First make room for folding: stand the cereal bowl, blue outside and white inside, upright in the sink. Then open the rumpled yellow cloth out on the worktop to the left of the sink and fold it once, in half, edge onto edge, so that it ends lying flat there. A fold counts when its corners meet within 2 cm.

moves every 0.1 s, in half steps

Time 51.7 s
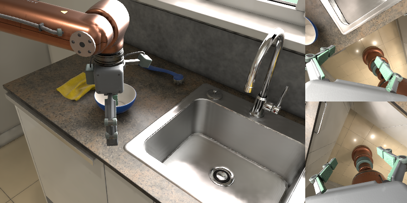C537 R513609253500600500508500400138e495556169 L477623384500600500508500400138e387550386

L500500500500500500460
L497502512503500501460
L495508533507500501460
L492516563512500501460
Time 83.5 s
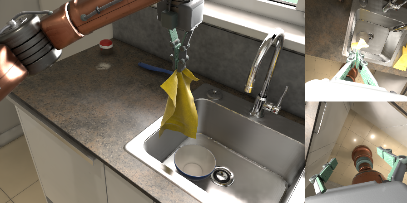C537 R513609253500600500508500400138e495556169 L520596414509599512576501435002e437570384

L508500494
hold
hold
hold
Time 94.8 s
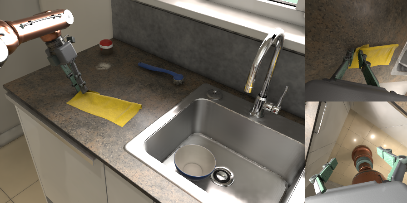C537 R513609253500600500508500400138e495556169 L434661477536593492577466446018e401584395

hold
L498498501
L490498507505500506500
L482494513511500515500
L474478516518500525500
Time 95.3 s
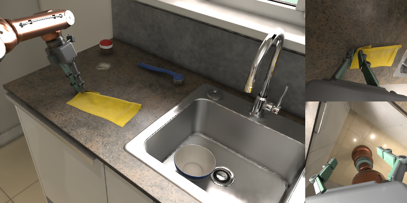C537 R513609253500600500508500400138e495556169 L432661479531595496578472444018e399582395

L474460516523502531512
L485444511524510533500
L500438504521518532500
L513454500515530524500
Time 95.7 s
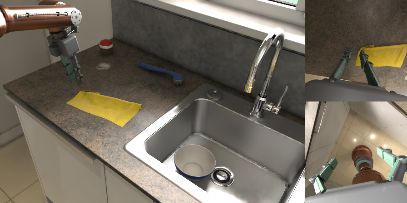C537 R513609253500600500508500400138e495556169 L430651481512599508577496436030e394569393

L521476497508538518500
L524494495503544512500
L527498496501544511500
L527498496501544511500
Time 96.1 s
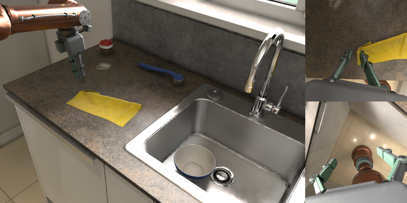C537 R513609253500600500509500400138e495556169 L435650480506600508557503418030e396570393

L526496494501544511500
L525496493501546511500
L524496495498546510500
L526498494498546510500
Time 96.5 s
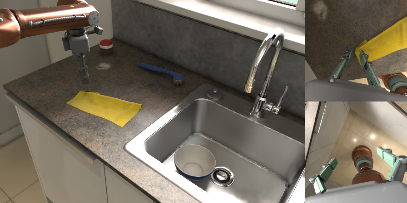C537 R513609253500600500508500400138e495556169 L439649480501600507532506405030e400574394

L526498494498544510500
L526498494498544510500
L524496495498544510500
L524496495496546511500
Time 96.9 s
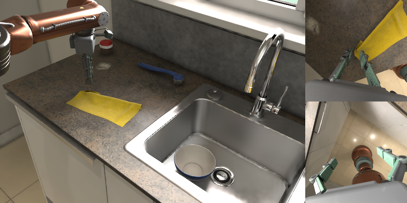C537 R513609253500600500508500400138e495556169 L444649479497600505504505400030e407579394

L527496496496546511500
L526498494495544509500
L524498495495542509500
L520498495497538508500e586524480
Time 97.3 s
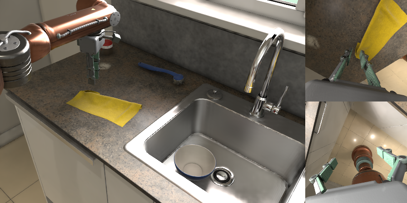C537 R513609253500600500508500400138e495556169 L449648478493600504476502403030e418584393

L518498492496530506500e569516483
L510496493498518505500e537506489
Le515504495
hold
